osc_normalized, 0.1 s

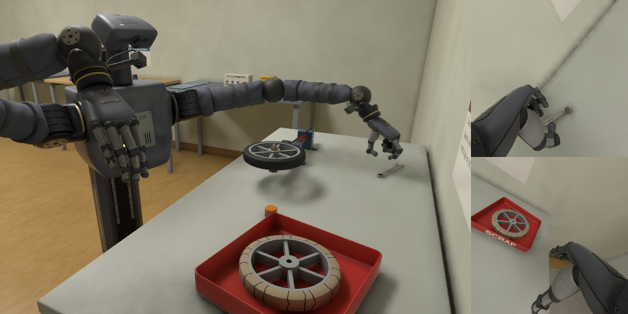R 530 -209 222, 0 0 -100, 100 0 0, 96, tips 15 -12 123, 21 106 124, 4 106 125, -13 107 122, -28 104 102. L 631 616 53, 5 0 -100, -100 -4 -5, 20, tips 17 -23 107, 17 -71 108, 7 -44 74, -10 -40 66, -21 -39 59. Base. Camera 1069 -427 434, -70 62 -35, 66 75 0

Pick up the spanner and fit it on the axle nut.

[0.000, 0.000, 0.000, 0.000, 0.000, 0.000, -1.00, 0.000, 0.000, 0.000, 0.000, 0.000, 0.000, 0.000, 0.000, 0.000, 0.000, 0.000, 0.000, 0.000, 0.000, 0.000, 0.023, 0.039, -0.019, 0.004, 0.000, -0.006, 0.59, 0.000, 0.000, 0.000, 0.000, 0.000, 0.000, 0.000, 0.000, 0.000, 0.000, 0.000, 0.000, 0.000, 0.000, 0.000, 0.000, 0.000, 0.000]
